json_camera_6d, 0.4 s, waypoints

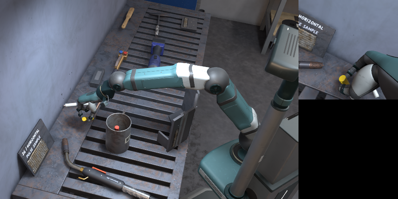R -263 74 1399, -19 84 50, -91 -34 23, 7, tips 15 30 124, 16 61 126, 7 44 69. Camera 1908, 10 -73 -67
{"arm": {"position": [-0.263, 0.074, 1.399], "rotation": [-0.361, 0.418, -0.834, -0.913, -0.339, 0.225], "gripper": 0.007, "thumb": [0.015, 0.030, 0.124], "index": [0.016, 0.061, 0.126], "middle": [0.007, 0.044, 0.069]}}

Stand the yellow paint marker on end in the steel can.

{"arm": {"position": [-0.236, -0.043, 1.284], "rotation": [-0.385, 0.354, -0.852, -0.887, -0.396, 0.237], "gripper": 0.000, "thumb": [0.015, 0.034, 0.123], "index": [0.016, 0.057, 0.125], "middle": [0.007, 0.044, 0.069]}}
